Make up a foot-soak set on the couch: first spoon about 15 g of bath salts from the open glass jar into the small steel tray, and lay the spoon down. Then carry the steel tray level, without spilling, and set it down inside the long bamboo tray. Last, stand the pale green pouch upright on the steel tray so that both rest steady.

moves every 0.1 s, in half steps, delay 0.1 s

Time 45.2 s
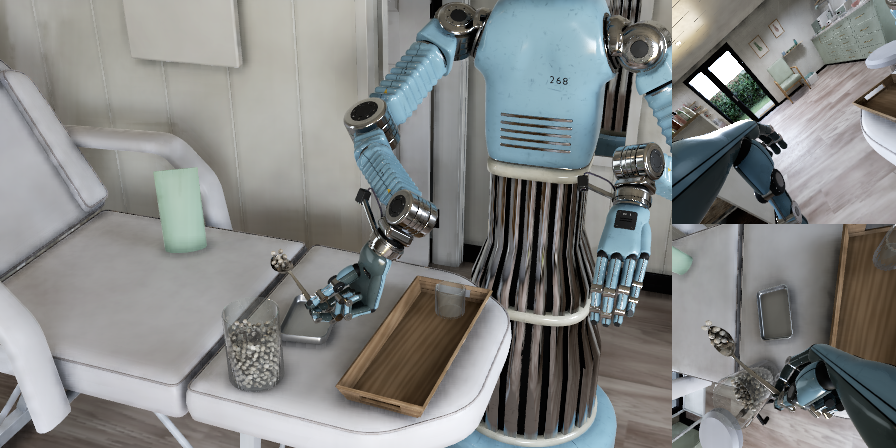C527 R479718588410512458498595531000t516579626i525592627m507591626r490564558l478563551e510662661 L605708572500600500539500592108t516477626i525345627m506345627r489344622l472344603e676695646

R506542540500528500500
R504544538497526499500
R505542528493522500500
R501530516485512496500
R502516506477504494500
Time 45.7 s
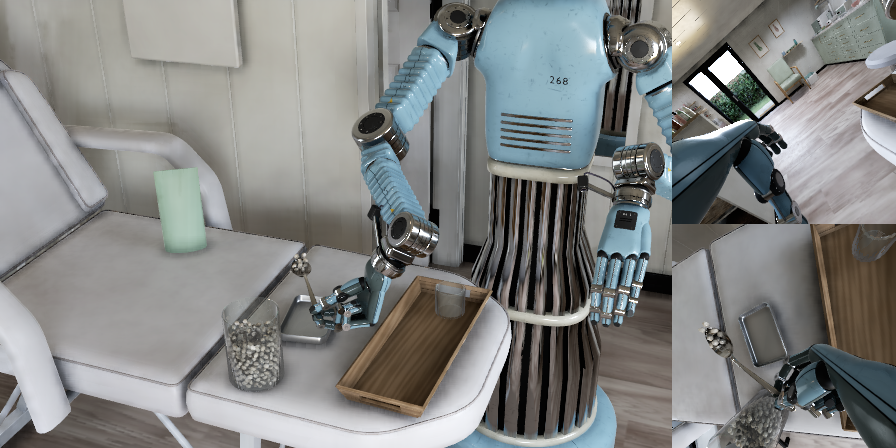C527 R480729599402511481505596528000t516579626i526592627m507591626r490564558l478563551e514668662 L605708572500600500539500592108t516477626i525345627m507345627r489344622l472344603e676695646

R499510503474500494500
R500510500472500495500
R500508500472500495500
R499506503472498495500
R498504504472498495500
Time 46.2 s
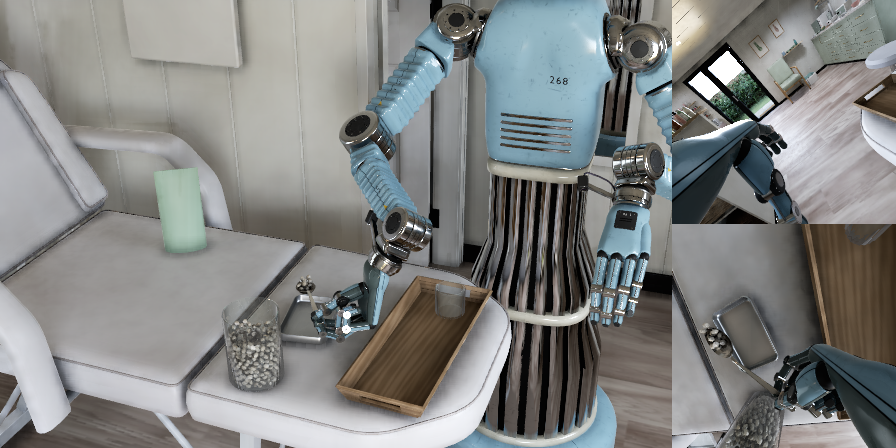C527 R481733600403511480511599504000t516579626i526592627m507591626r490564558l478563551e506672672 L605708572500600500539500592108t516477626i525345627m506345627r489344622l472344603e676695646

R497502507472500495500
R498498508472500495500
R498494511473500496500
R497488514475500495500e472498551
R497482517474498494500t502513494i497493497
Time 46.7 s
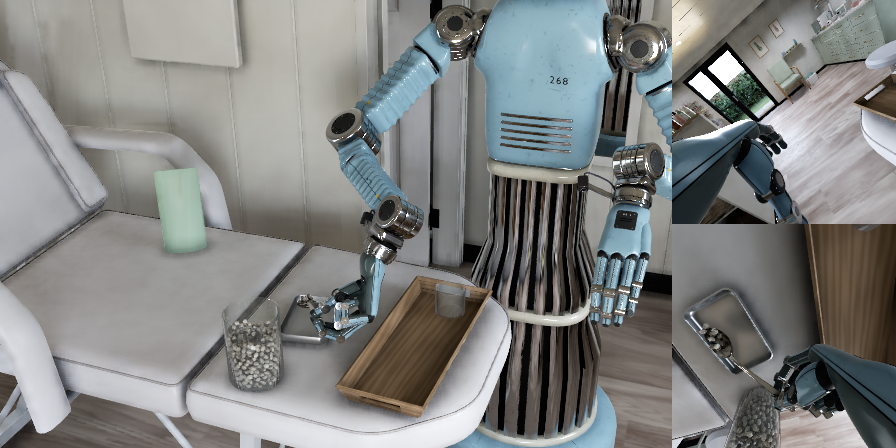C527 R480733601403510477516596477000t516579626i526592627m507591626r490564558l478563551e499676685 L605708572500600500539500592108t516477626i525345627m507345627r489344622l472344603e676695646

R495478518472498495500
R495478521473500496500
R496478522475500495500
R496478522475500495500
R494476523476500497500
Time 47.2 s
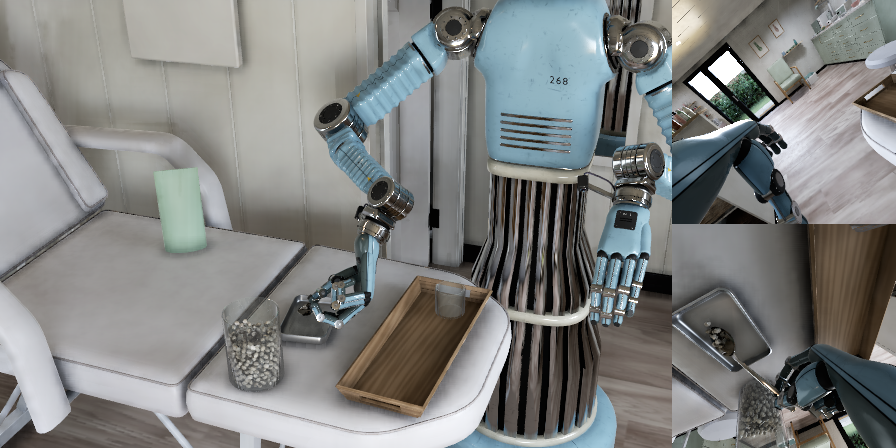C527 R479727606404509474521586454000t516580625i525593627m507591626r490564558l478563551e493675701 L605708572500600500539500592108t516477626i525345627m506345627r489344622l472344603e676695646

R495476525476500497500
R497476524476500497500
R495476525476500497500
R495476525475500495500
R495478525475500495500
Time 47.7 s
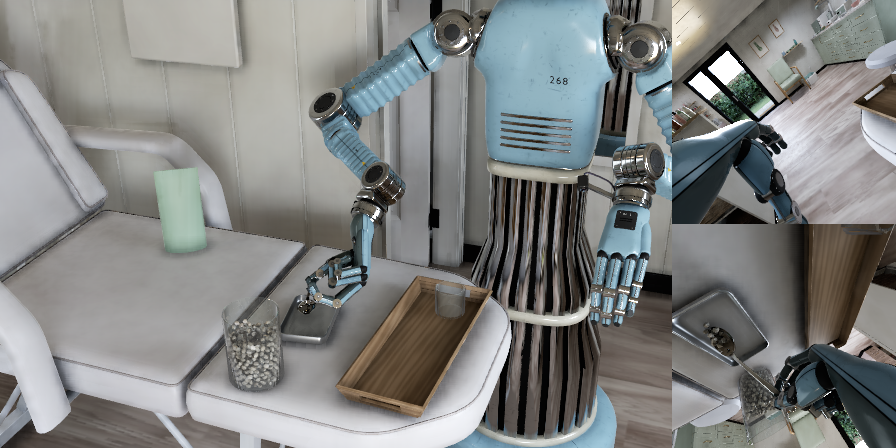C527 R478721613404507472524572435000t516580625i525593627m507591626r490564558l478563551e490674716 L605708572500600500539500592108t516477626i525345627m507345627r489344622l472344603e676695646

R494480526476500497500
R494482526476500497500
R495484528476500497500
R496486529476500497500
R494488531476500497500
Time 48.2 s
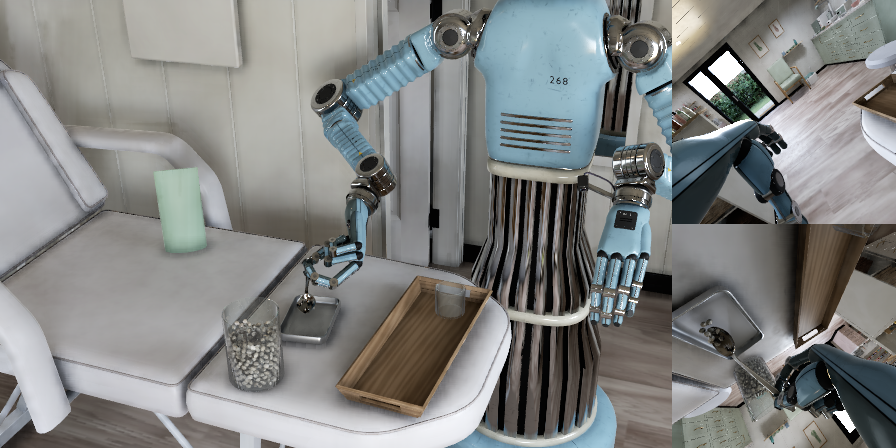C527 R477715620405505471527554420000t516579625i525593627m507591626r490564558l478563551e492674731 L605708572500600500539500592108t516477626i525345627m506345627r489344622l472344603e676695646

R495488528476500497500
R497488524478500496500
R496490519482500498500
R498492511
R498494501t501512495i498491497
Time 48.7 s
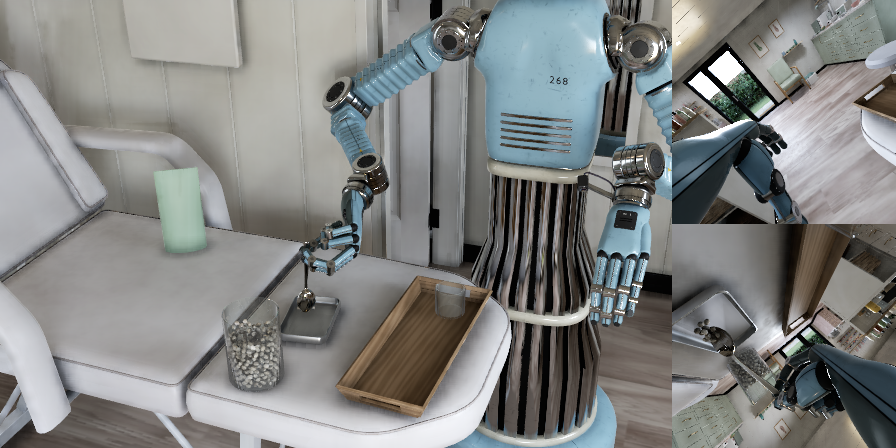C527 R476712626405502470529535411000t516580625i525593627m507591626r490564558l478563551e498678745 L605708572500600500539500592108t516477626i525345627m507345627r489344622l472344603e676695646

R500486490506502501500
R504476481511502502500
R506466474517500503500
R505462472519500504500
R503476483514500503500
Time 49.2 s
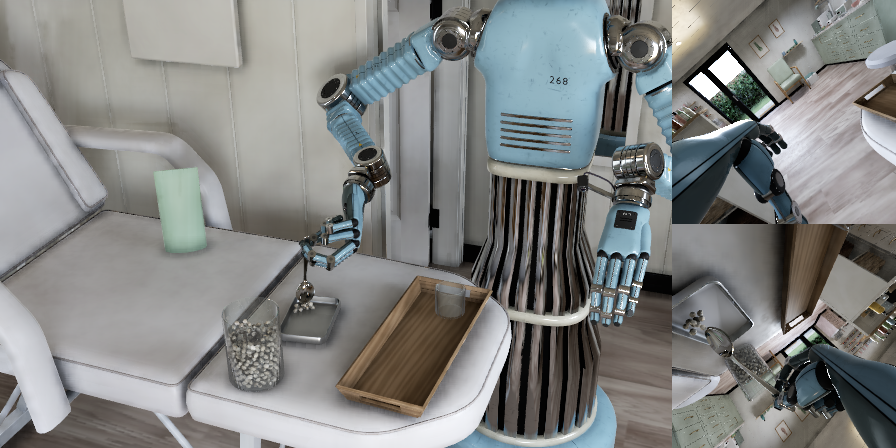C527 R476707623405502470528541413000t516579626i525592627m507591626r490564558l478563551e493673739 L605708572500600500539500592108t516477626i525345627m506345627r489344622l472344603e676695646

R501492494
hold
R500498500
hold
R502502499499500498500
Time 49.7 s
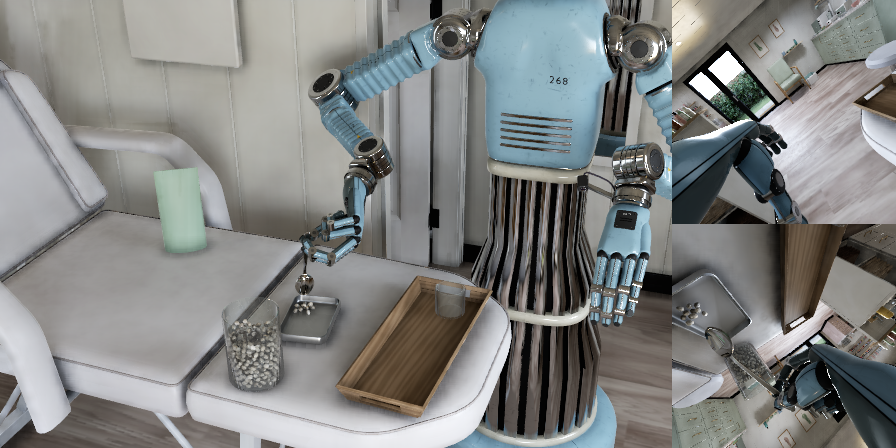C527 R477704621405503470528547416000t516579626i525592627m507591626r490564558l478563551e490670735 L605708572500600500539500592108t516477626i525345627m506345627r489344622l472344603e676695646

R504514492494500499500
R506528484492500498500
R508534483492500498500
R505532487494500499500
R503528493497500499500
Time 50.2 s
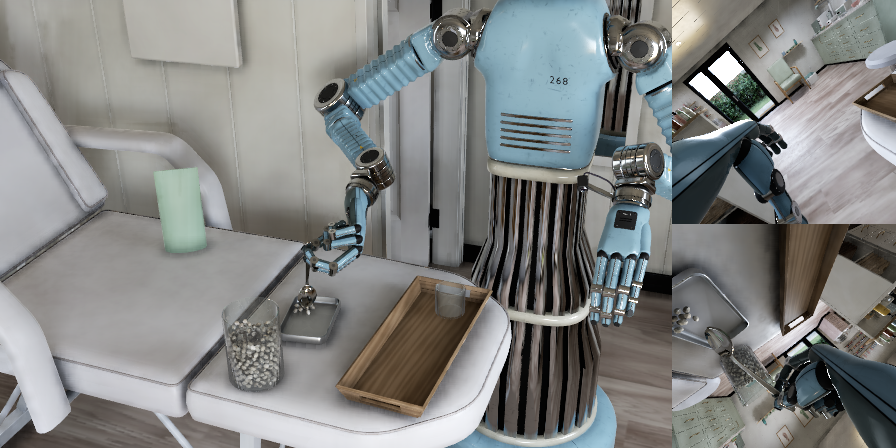C527 R477709618404503471528542414000t516579626i525592627m507591626r490564558l478563551e494676734 L605708572500600500539500592108t516477626i525345627m506345627r489344622l472344603e676695646

R502524499
R502516503
R498510508
R497504509
R498500511
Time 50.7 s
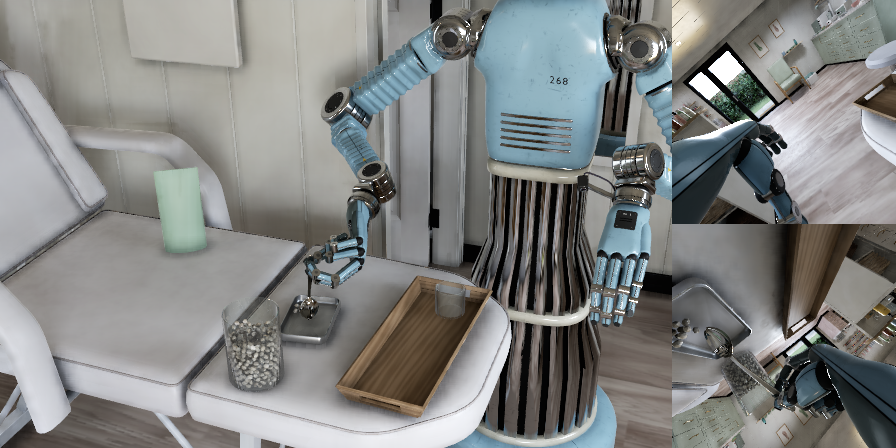C527 R478714618404503471528541413000t516579626i525592627m507591626r490564558l478563551e497680734 L605708572500600500539500592108t516477626i525345627m506345627r489344622l472344603e676695646

R499498513
R497498514
R496500512
R496500512
R500494510
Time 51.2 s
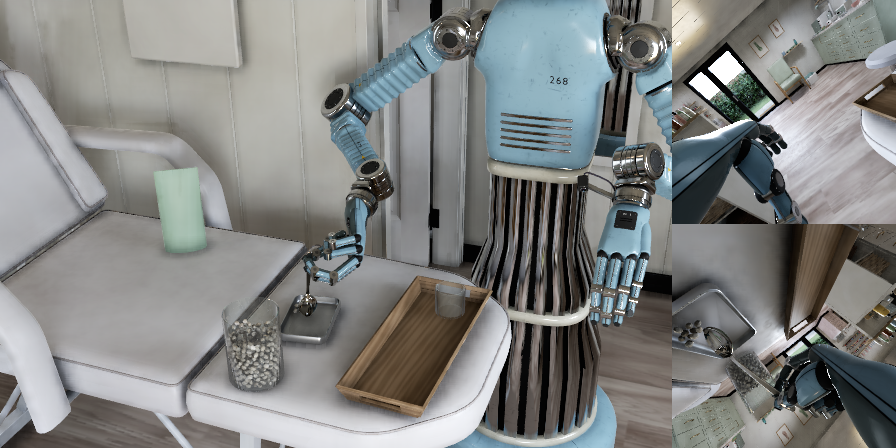C527 R477715621405503470528541413000t516579626i525592627m507591626r490564558l478563551e497679737 L605708572500600500539500592108t516477626i525345627m506345627r489344622l472344603e676695646

R501488504
R501480497501502502500
R501472487504502502500
R505462479509500503500
R505460479514500503500
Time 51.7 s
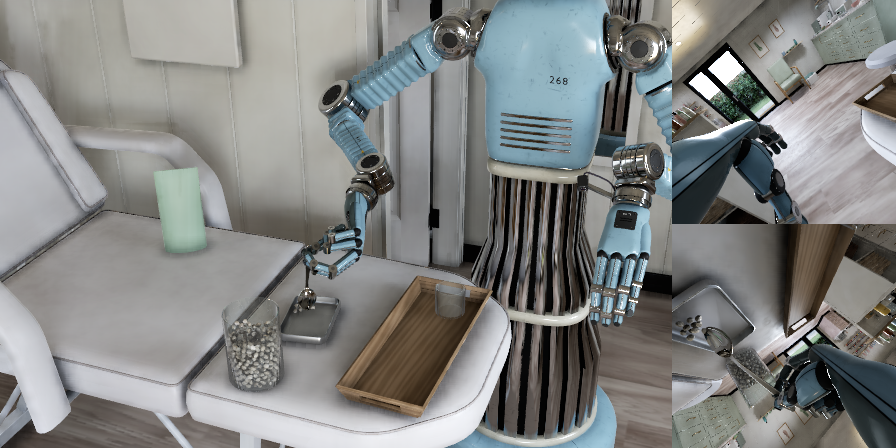C527 R477711621404502471527542414000t516579626i525592627m507591626r490564558l478563551e495677737 L605708572500600500539500592108t516477626i525345627m506345627r489344622l472344603e676695646

R504474488511500502500
hold
R500498500
hold
R499502498497500499500
